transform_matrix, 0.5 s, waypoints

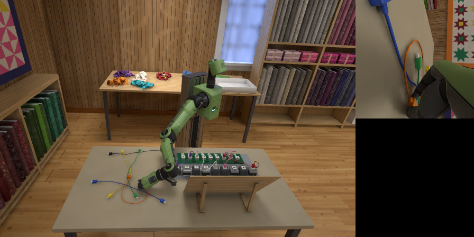R 249 -743 852, -76 -9 -65, 11 -99 0, 4, tips 15 33 124, 15 61 125, 6 44 64, -10 42 57. Base. Camera 1056 -1219 1801, -65 59 -47, 64 76 6
matrix: 0.642 0.114 -0.758 0.249 0.073 -0.993 -0.088 -0.743 -0.764 0.001 -0.646 0.852; gripper: 0.004; thumb: 0.015 0.033 0.124; index: 0.015 0.061 0.125; middle: 0.006 0.044 0.064; ring: -0.010 0.042 0.057
base: 0.000 0.000 0.000

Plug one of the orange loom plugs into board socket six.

matrix: 0.620 0.127 -0.774 0.249 0.083 -0.992 -0.096 -0.747 -0.780 -0.005 -0.626 0.876; gripper: 0.000; thumb: 0.016 0.045 0.120; index: 0.017 0.050 0.122; middle: 0.006 0.044 0.063; ring: -0.011 0.043 0.056
